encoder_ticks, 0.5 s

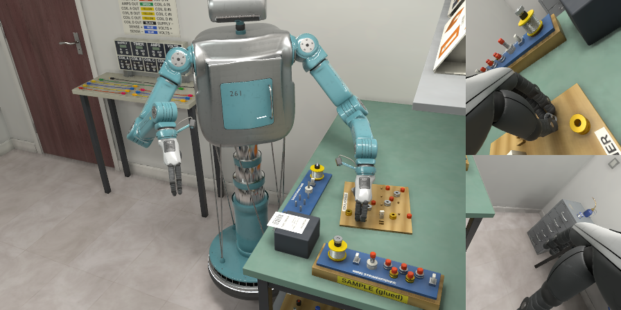R joints 31 35 -13 118 30 -96 26, 492 -283 1021, 0 0 -100, 100 0 0, 96, tips 15 -12 123, 21 106 124, 4 106 125. L joints 33 32 -26 77 40 -55 -1, 567 296 847, 0 0 -100, -96 27 0, 8, tips 15 -35 125, 24 -58 126, 7 -58 126. Torso joints 370. Base. Camera 1696 -190 1778, -87 6 -49, 12 99 -7
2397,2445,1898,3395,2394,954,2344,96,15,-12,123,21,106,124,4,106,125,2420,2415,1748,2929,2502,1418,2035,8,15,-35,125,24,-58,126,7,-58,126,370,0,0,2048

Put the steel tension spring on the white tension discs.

2397,2445,1899,3395,2394,954,2344,96,15,-12,123,21,106,124,4,106,125,2418,2421,1750,2948,2500,1406,2044,0,16,-42,123,23,-54,125,7,-54,124,370,0,0,2048
